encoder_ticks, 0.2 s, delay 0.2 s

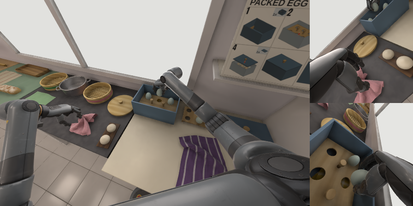R joints 40 30 -26 79 47 -66 -19, 701 -171 928, 8 -10 -99, 71 70 -1, 42, tips 16 16 123, 26 74 125, 6 74 125, -14 43 56. L joints 10 35 12 107 59 -89 -31, 538 368 956, -1 0 -100, -76 64 0, 44, tips 16 -16 124, 26 -77 125, 6 -77 124, -13 -40 67. Torso joints 702. Base. Camera 128 -16 1456, 66 -14 -74, -20 -98 0
2503,2384,1751,2949,2588,1292,1837,42,16,16,123,26,74,125,6,74,125,-14,43,56,2158,2446,2186,3265,2714,1033,1693,44,16,-16,124,26,-77,125,6,-77,124,-13,-40,67,702,0,0,2048

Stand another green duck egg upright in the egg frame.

2490,2368,1738,2910,2579,1336,1818,27,17,30,121,25,67,124,6,68,123,-13,43,56,2157,2446,2186,3265,2714,1033,1693,44,16,-16,124,26,-77,125,6,-77,125,-13,-40,67,702,0,0,2048
